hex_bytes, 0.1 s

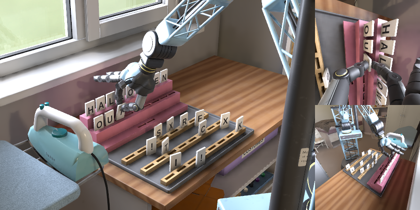R -101 697 1418, -42 87 27, -65 -49 58, 1, tips 0 -8 175, 30 127 155, 0 17 180, -30 127 155. Camera 823, 1 44 90, 100 -2 0

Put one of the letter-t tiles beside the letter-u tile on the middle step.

80280181D83A7E27F4FFF800800800800800800800800800800800800
